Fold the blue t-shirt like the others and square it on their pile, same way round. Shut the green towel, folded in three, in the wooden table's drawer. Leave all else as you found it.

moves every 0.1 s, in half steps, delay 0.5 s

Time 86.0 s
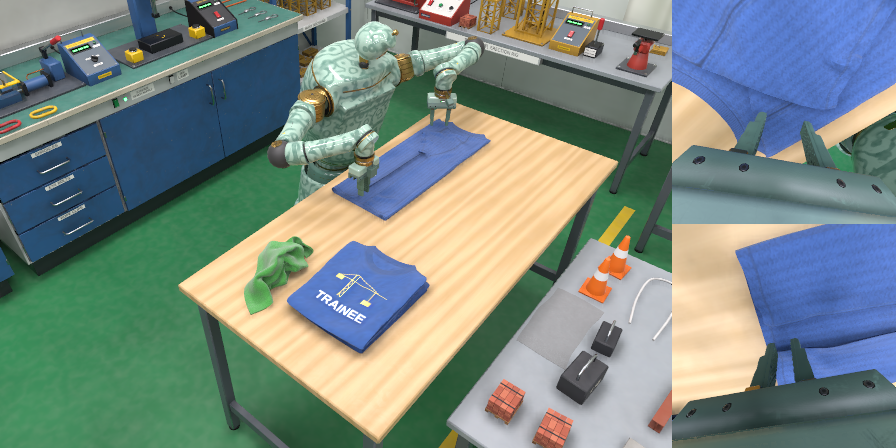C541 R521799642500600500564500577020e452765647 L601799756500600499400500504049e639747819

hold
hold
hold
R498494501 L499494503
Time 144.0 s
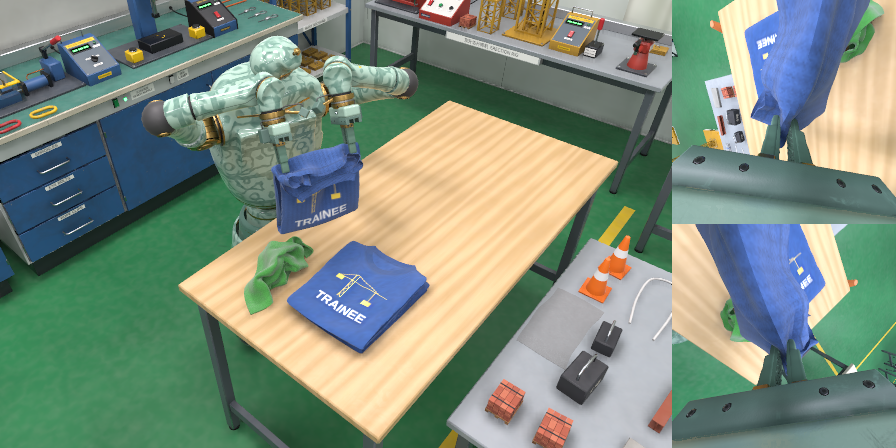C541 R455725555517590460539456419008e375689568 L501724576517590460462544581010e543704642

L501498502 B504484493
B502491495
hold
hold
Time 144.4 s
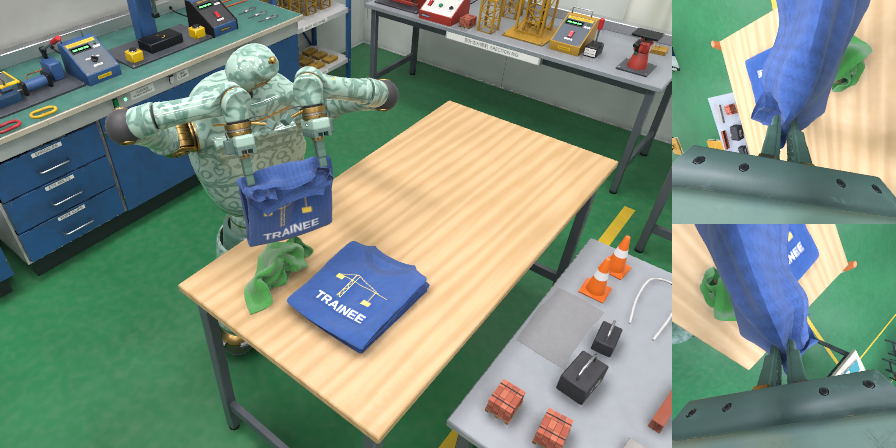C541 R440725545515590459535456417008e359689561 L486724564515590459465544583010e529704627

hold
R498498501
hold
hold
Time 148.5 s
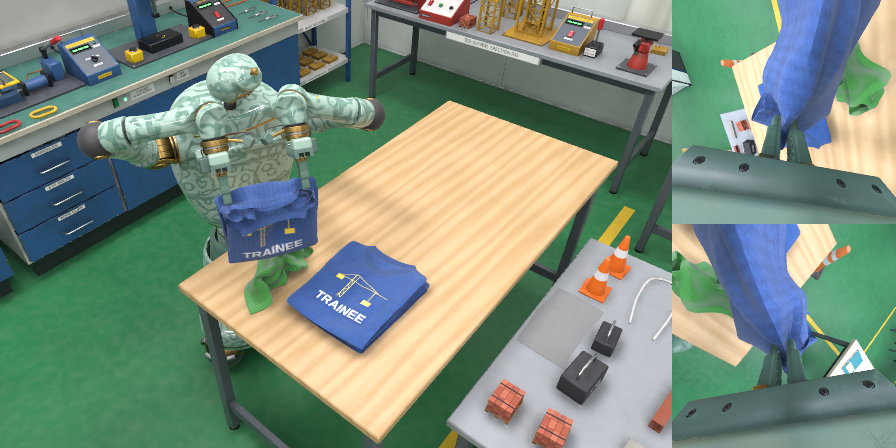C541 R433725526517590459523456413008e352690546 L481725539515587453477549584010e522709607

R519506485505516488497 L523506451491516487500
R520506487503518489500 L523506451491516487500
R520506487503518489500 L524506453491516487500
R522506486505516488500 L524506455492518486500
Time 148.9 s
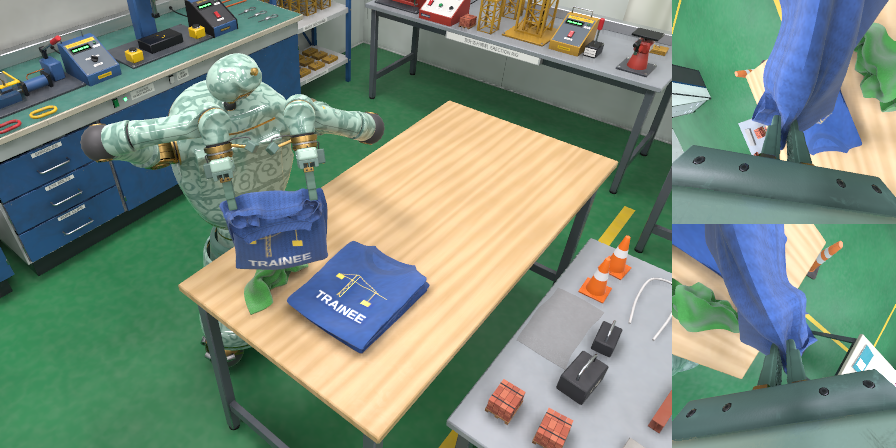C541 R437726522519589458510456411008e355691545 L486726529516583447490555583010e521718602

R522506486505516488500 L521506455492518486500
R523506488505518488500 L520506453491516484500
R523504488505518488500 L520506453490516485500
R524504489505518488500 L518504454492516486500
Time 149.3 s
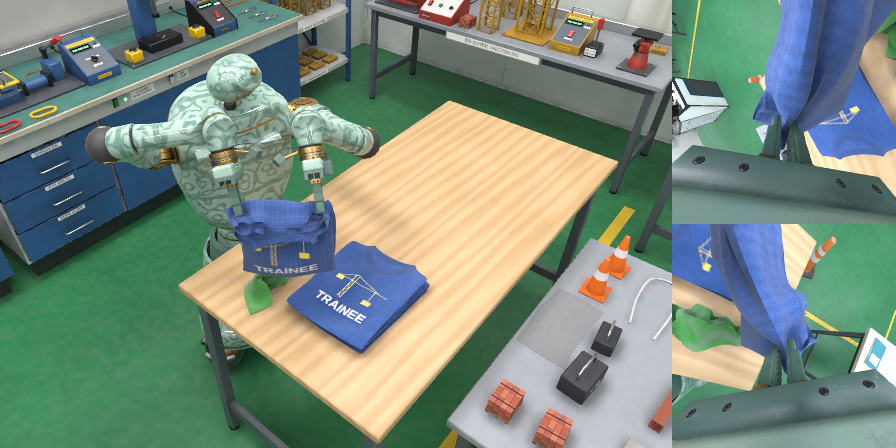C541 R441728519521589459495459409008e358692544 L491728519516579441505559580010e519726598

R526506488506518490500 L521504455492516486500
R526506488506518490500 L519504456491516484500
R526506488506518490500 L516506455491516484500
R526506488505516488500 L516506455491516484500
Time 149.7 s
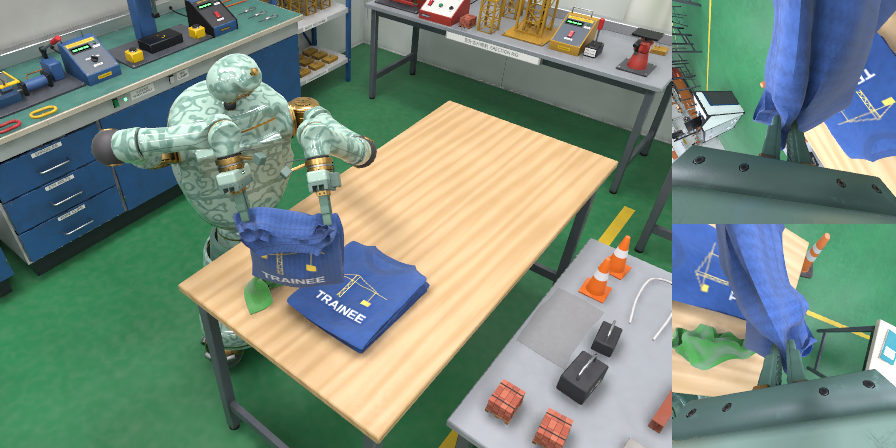C541 R446730515523588459481463409008e362693543 L495730508516574435520562576010e516732595

R526506488505516488500 L515506456491514484500
R527508490506518490500 L516508457491514484500
R528510489506518490500 L514508458491514484500
R528512489504518491500 L512510459489514483500
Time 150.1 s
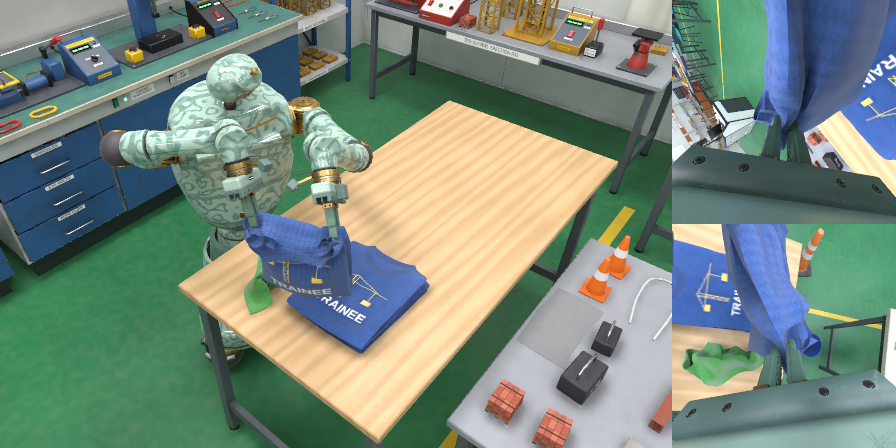C541 R453732512525588460465470411008e367694543 L500732497515569429537563569009e513733593

R527516490504518491500 L512514459489514483500
R527520490504516491500 L511520462490514485500
R525522491505514493500 L510524467490512485500
R521524493503512494500 L508524473489508488500
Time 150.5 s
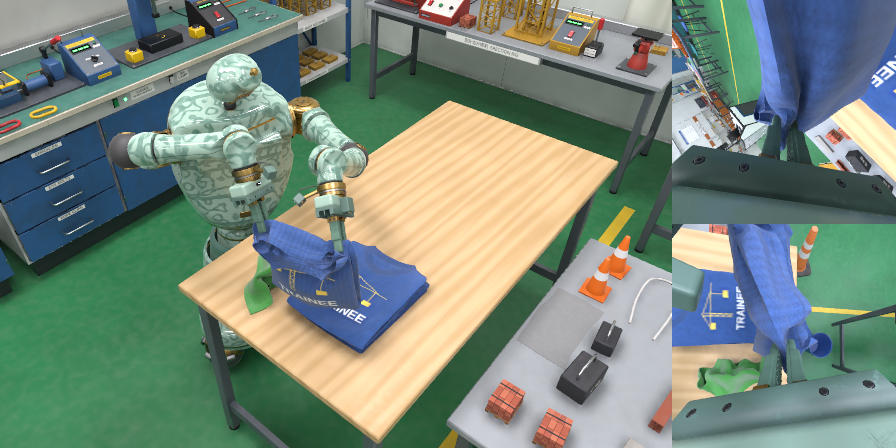C541 R458734510526588461454476415008e372695543 L503734488515564425549562562009e510734591

R513518495502510495500 L506518481491506491500
R508512498 L503510489494504494500
L500504496
L500500500
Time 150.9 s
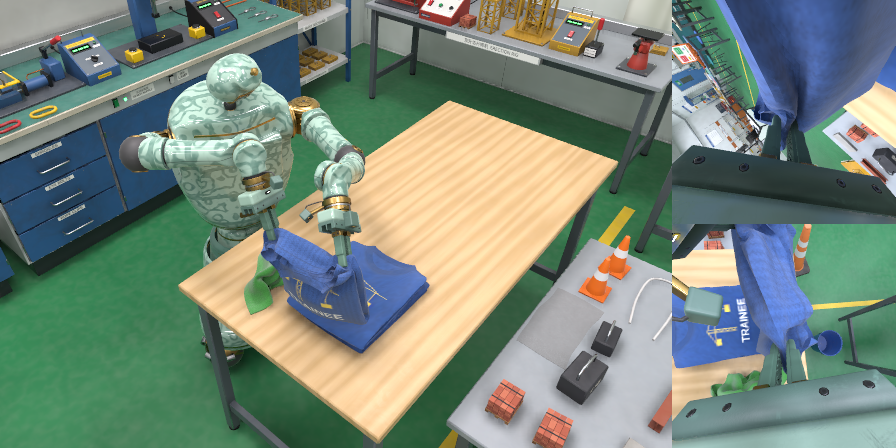C541 R464738507526588461443482420008e378697542 L505738480514557419561560553009e508736590

hold
R499498503502502499500 L501498502
hold
hold
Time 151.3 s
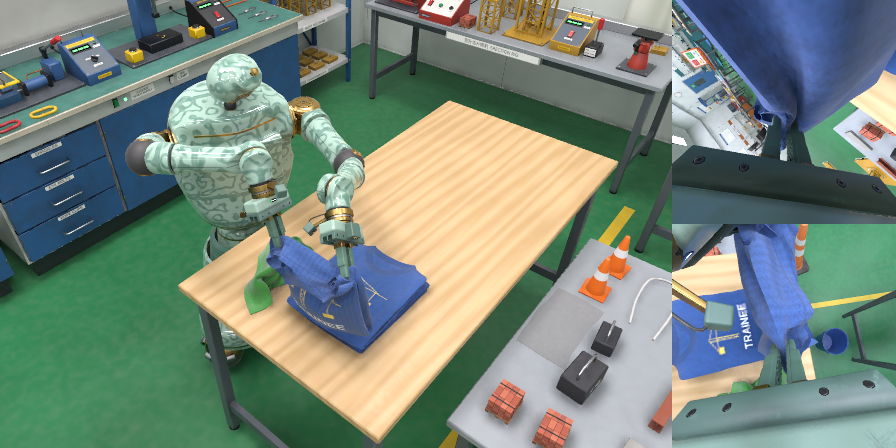C541 R466742506526588461439483422008e380699542 L506741477514553416564559548009e508738590

hold
hold
R498496501
R499496503
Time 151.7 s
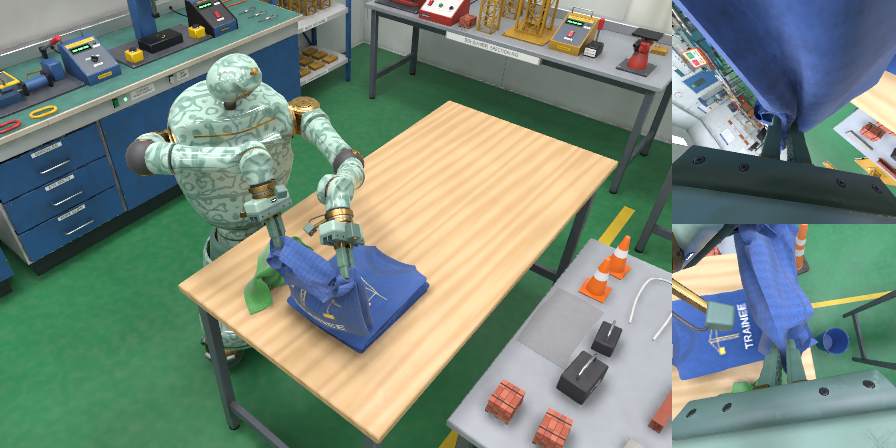C541 R466742506526588461439484423008e381699542 L506742477514553416564559548009e508738590

hold
L499496503
hold
hold
L500498500
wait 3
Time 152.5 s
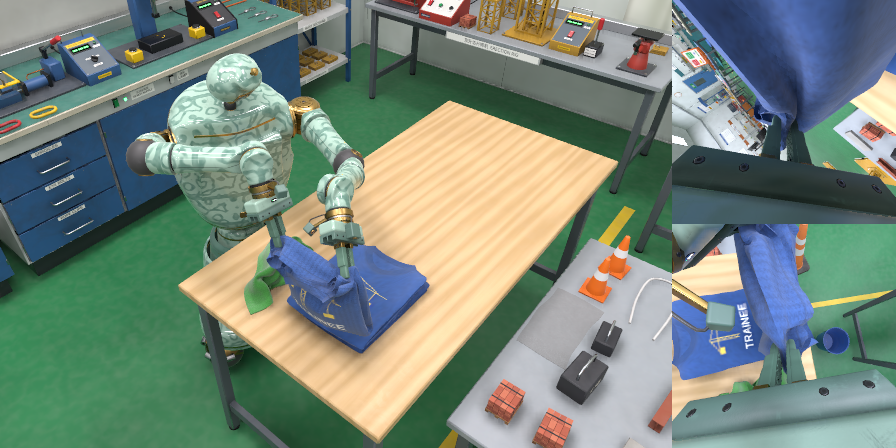C541 R466742506526588461439484423008e381699542 L506741477514553416564559548009e508738590

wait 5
R495500498 L497502499
R493506495 L493506495497502499500
R489514492498500501500 L490514490
R488522491496502502500 L490522490
R493530495 L492530493
R497534499496502502500 L497534499500502500500
R503534505 L504534507504502500500
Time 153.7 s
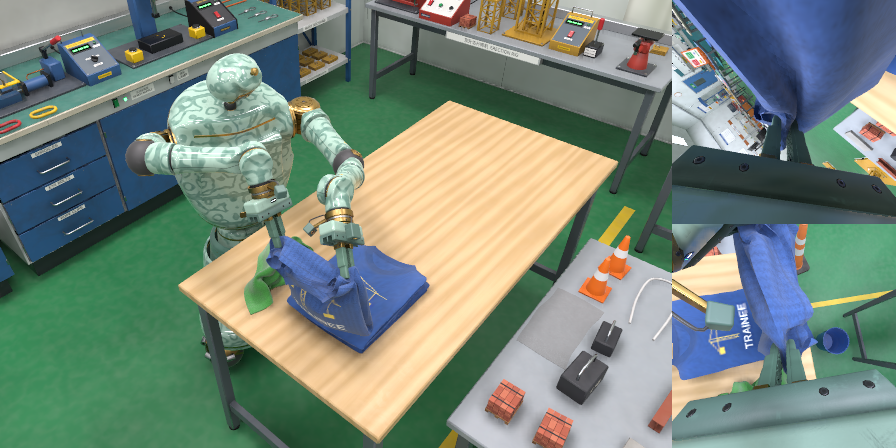C541 R466742506526588461439484423008e380700542 L506742476513553416564560548009e507739590

R508532514 L508530514507500501500
R512526523499502503500 L512526523508500502500
R519522531 L520524528510500501500
R524520532499500503500 L523520531510502501500
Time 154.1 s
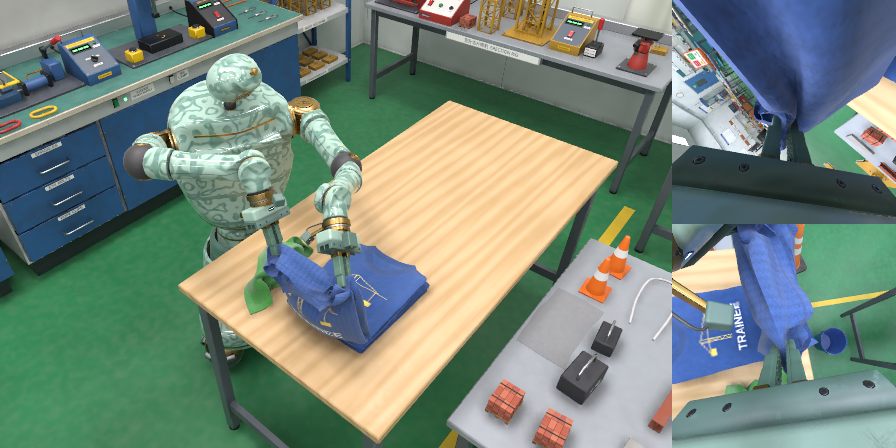C541 R464750504524588459438481424008e379702540 L504750475513553416564560548009e506742590

R522520531499500503500 L522520531510502501500
R519520531499502503500e529496512 L519522531510502501500
R519522531e522496511 L519522531510500501500
R521522530e523502508 L521522530510500501500
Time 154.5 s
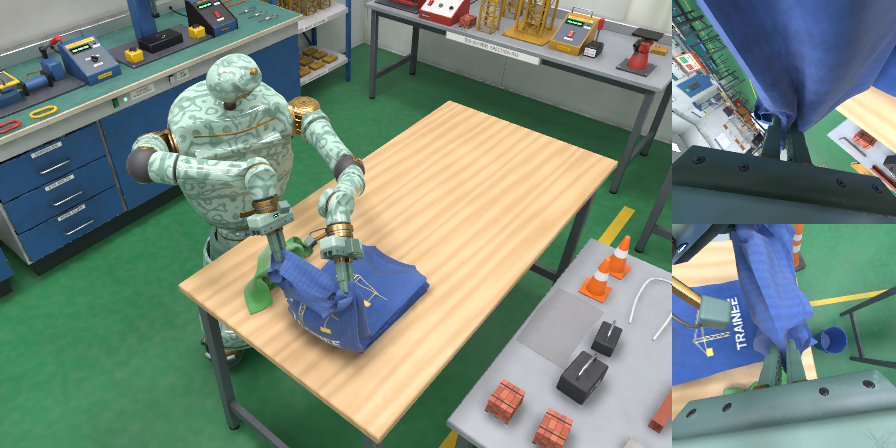C541 R467755508523588458438480424008e382703540 L507755479512558420563558551009e509745592

R518522529501500502500e524506507 L518522529508502502500
R520522528e528504510 L519522526507502501500
R521522530e528504510 L519522526507502501500
R518522529500502500500 L518522529508500502500
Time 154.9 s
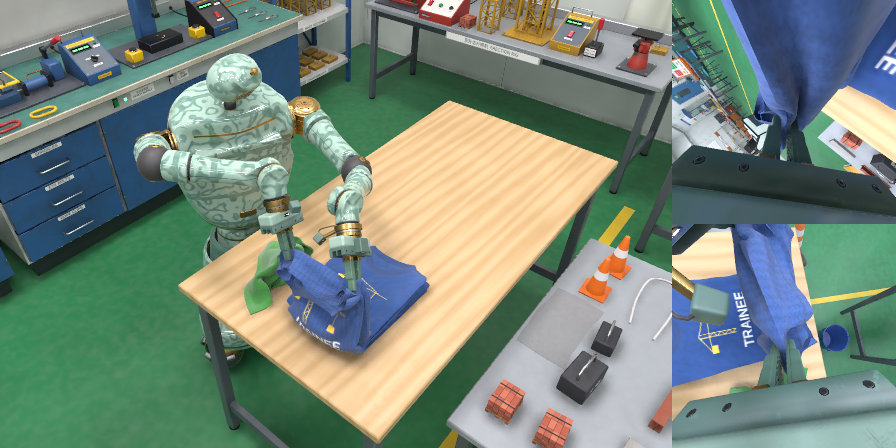C541 R472760515521588457438478424008e388703542 L512760486511565424562555556009e515748595

R518524529 L518524529510500501500
R519524526 L520524528510502501500
R519524526501500502500 L519524526510502501500
R517526527501500502497 L517526527510500501500
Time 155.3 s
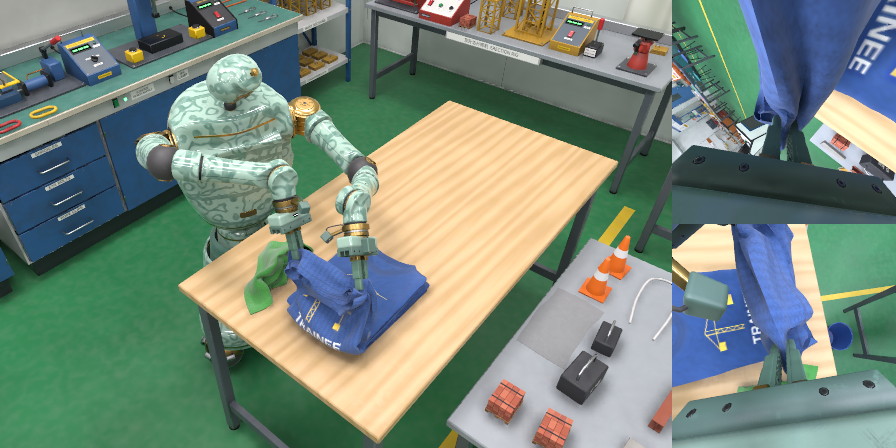C541 R476765520520588458439478424008e393704544 L516765491509568428562553558009e519750599

R517526527 L517526527510500501500
R517526527 L520526528510500501500
R519524526 L517524527508502502500
R519524526 L517524527508502502500
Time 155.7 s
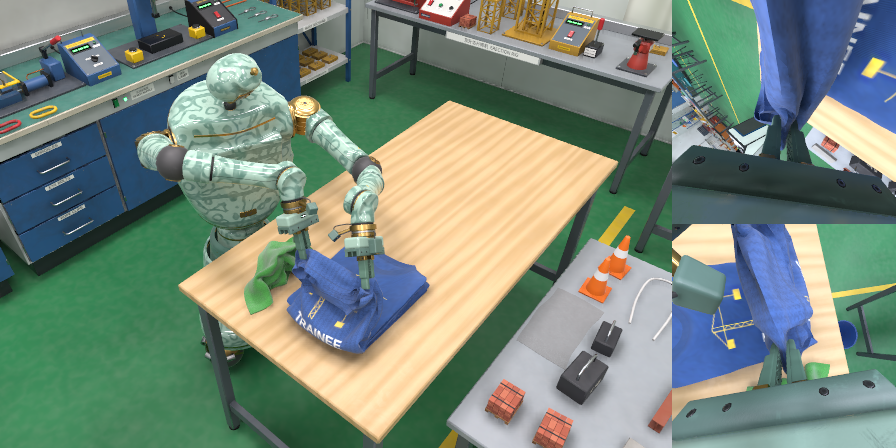C541 R481771527519589458439477424008e398706546 L521771497507574433562549561009e522753602

R518524529503500501500 L519524526510500501500
R518526529 L520526528512500501500
R520524528 L518526529512500501500
R519524526 L518524529510500501500
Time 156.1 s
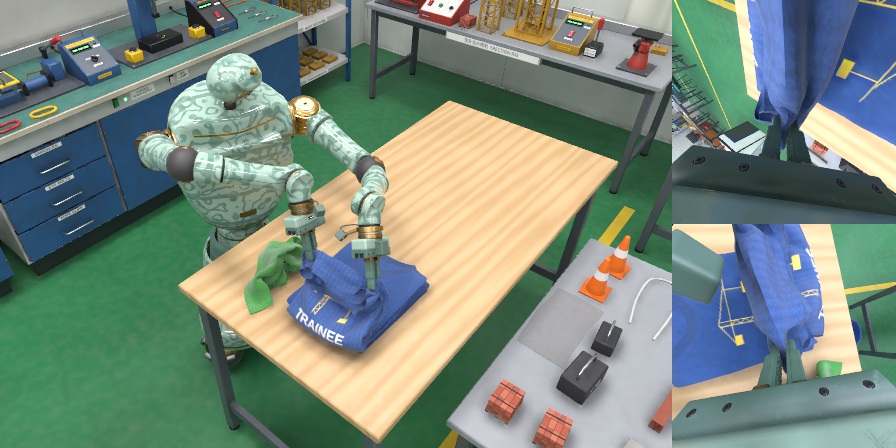C541 R484776531519589458439477424008e403709548 L524776502506578437561547564009e525755606

R517524527502500499500 L518522529510500501500
R516522525 L516520525510500501500
R514518522502500499500 L514518522507500501500
R511512517 L511514517506500499500
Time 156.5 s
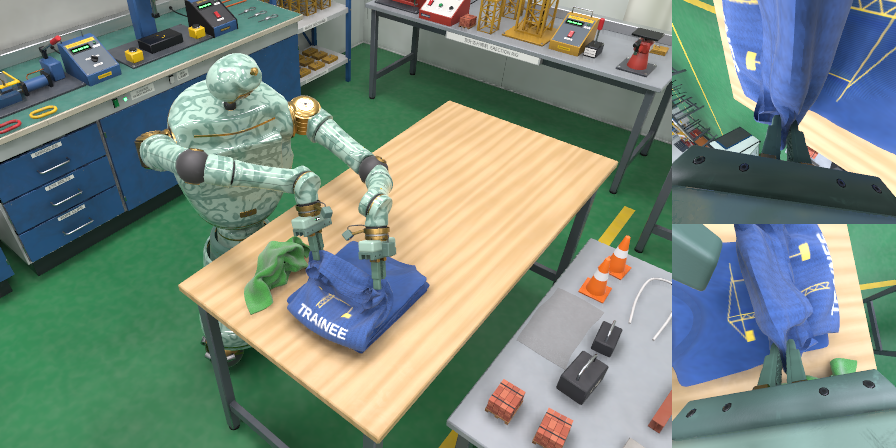C541 R489783538518590459439478424008e409712550 L529783508505583444560542568009e528756609

R507506512 L507508510504500500500
L503502505
R499500503
hold
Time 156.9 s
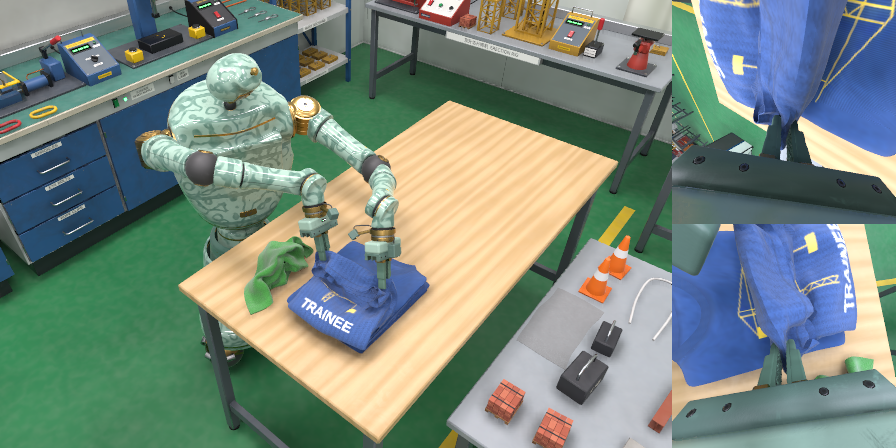C541 R492787543518590460439479424008e413715553 L532787513504586448560539570009e530758612

hold
R500498500502502499500
hold
hold
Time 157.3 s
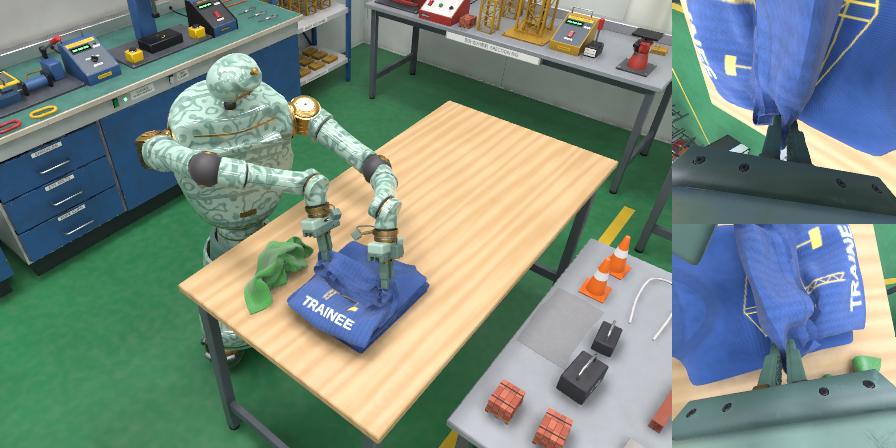C541 R493788544518590460439479424008e414716554 L533788514504586450560539570009e530758612

R499498503500500500500
hold
hold
hold
hold
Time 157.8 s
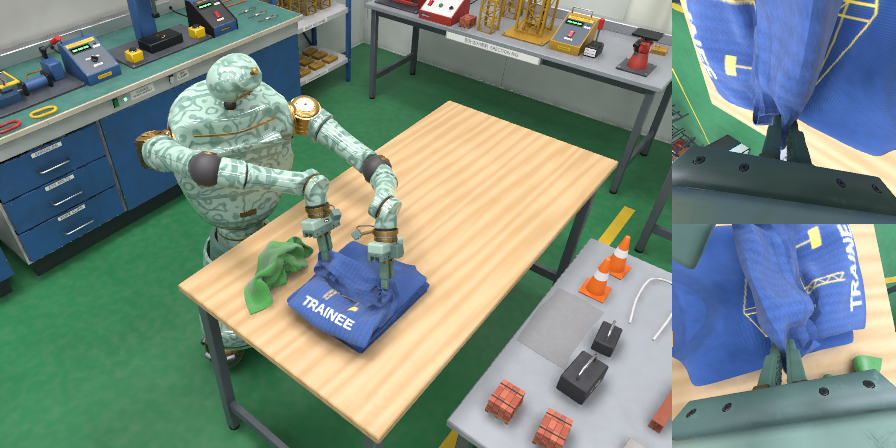C541 R493788544518590461439479424008e414716553 L533788514504586450560539570009e530758612

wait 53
R499500503 L499500503
R501502506 L501502506502500499500
R504506512502500499500 L503504510504502498500
R508508514504502498500 L507508512504502498500
R510510518504502498500 L509510516506500499500
R510510522504502498500 L509510520506500499500
R511510524504500498500 L510510522505502497500
R510508522504500498500 L509510520506502499500
R510508522504502498500 L509508520506502499500
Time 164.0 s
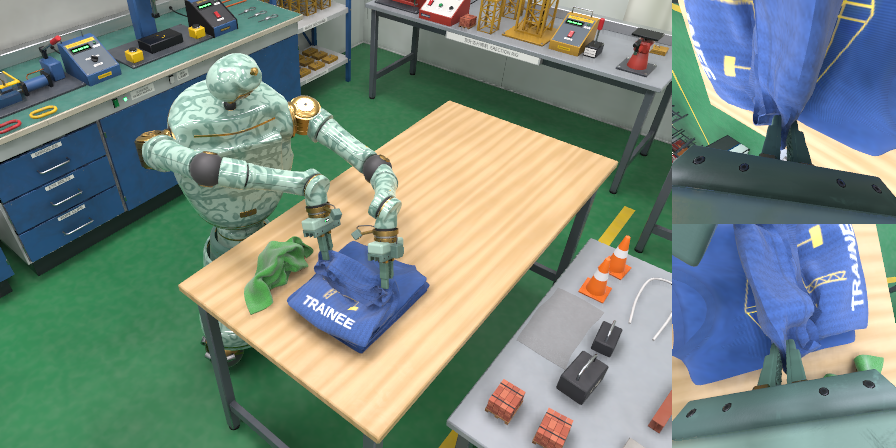C541 R493789545518590461439480423008e415717554 L533789515504587451560538570009e531758613

R511506524505502497500 L509506520506500499500
R512506526 L508506523506500499500
R509506525506502499500 L507504521506502499500
R508504523 L509504520506502499500
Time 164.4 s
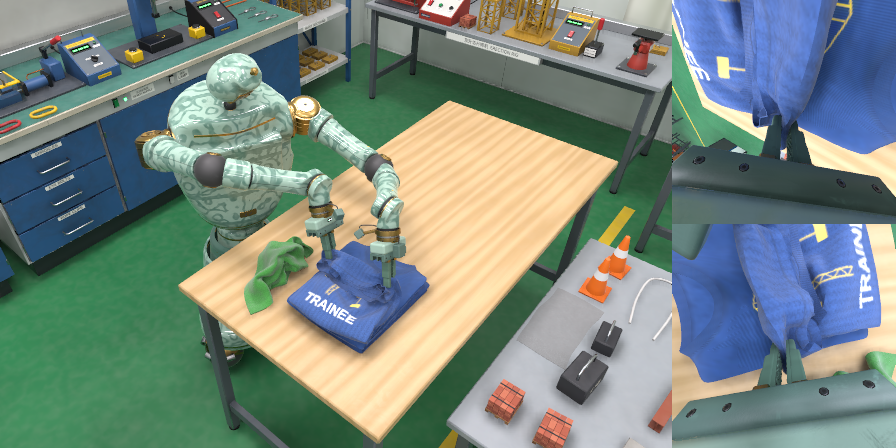C541 R496791549519591463438482423008e418719556 L535791519504588454561535571009e532759616

R508502519504500498500 L508504519
R505502513504500498500 L505502513504502498500
R503502510 L502500508
L500500504
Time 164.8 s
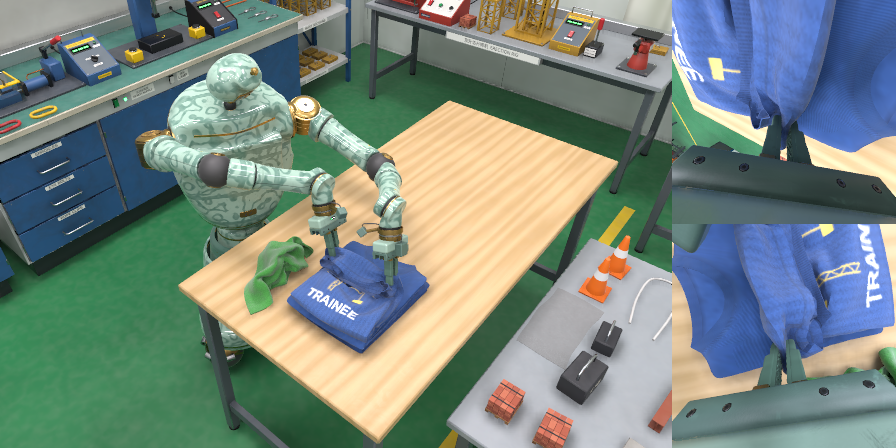C541 R498793554520592465437485424008e420720558 L537793523504590457561532572009e534759618

hold
L501500502
hold
hold
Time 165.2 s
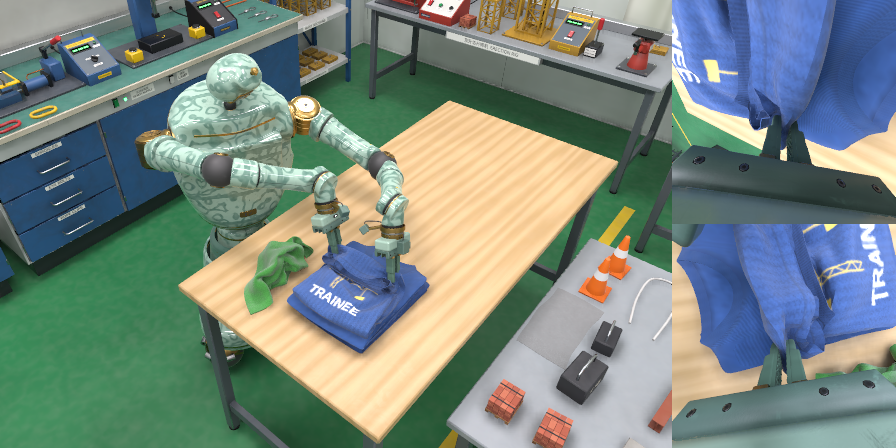C541 R499794557520593468437487423008e421721559 L539793526504591459563530572009e535759620

hold
hold
hold
hold
hold
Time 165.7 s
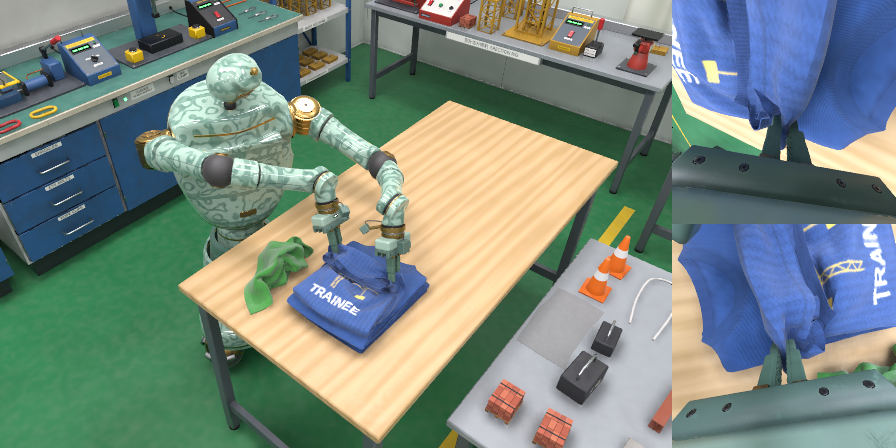C541 R500794557520593468437487423008e421721559 L539794526504591459563530572009e535759620

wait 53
R504498507502500499516 L504498507502500499515
R509498513500500500532 L508498511500500500531
R510496515 L512496514
R509494513 L509494513
R505490509 L505490509
R503488505 L500488504
R499484503504500498500 L498482501502500499500
R497478504505500497500 L498478501504498498500
R495464503509498495500 L496464502504498495500
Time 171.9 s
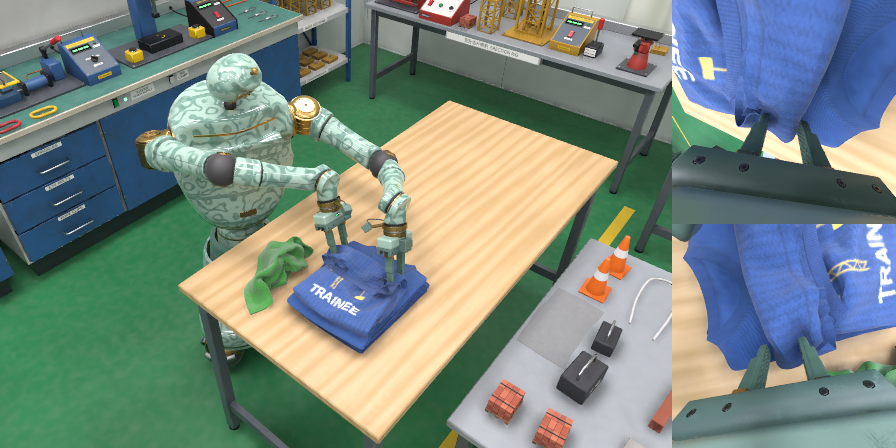C541 R502793560520593468437487423040e423721561 L541793529504591459563530572040e536759622

R493452504510496493500 L494452506506498494500
R490446503511496492500 L489444506510498493500
R489446497512496493494 L486444503511498492495
R485446485511498494500 L479446495510496493500
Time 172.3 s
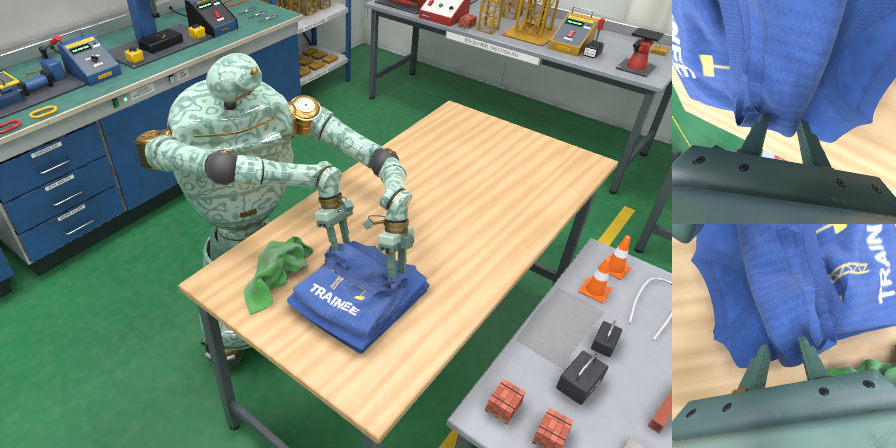C541 R502791561520593469437488423040e422720561 L541791529504592460563529572040e537757621

R482448476506498494497 L472448490509496491496
R479454470504498495500 L465454485509498491500
R477462467505500497500 L464462483507500492500
R480474472504500498500 L470474487506500494500
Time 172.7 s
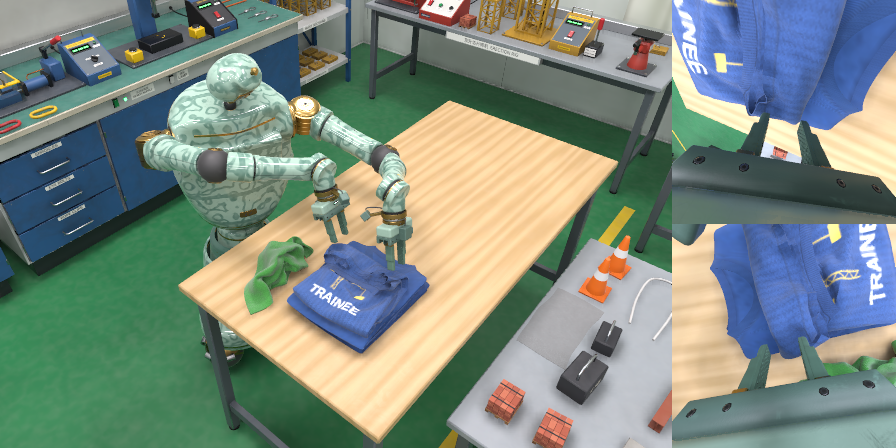C541 R500779561526594478439499421034e416715556 L539779530510594466563521575035e536750618

R488484482 L479484491504498495500
R496492493502500499500 L489492497
R499496498 L497496499500500500500
hold
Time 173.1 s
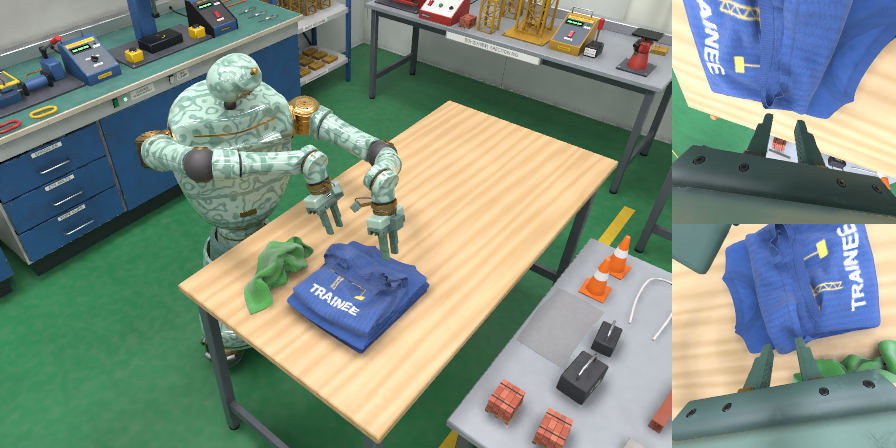C541 R497770556530594482440504420031e409711551 L534770528516595471562513577031e532743610

R498500501
hold
hold
R500500500
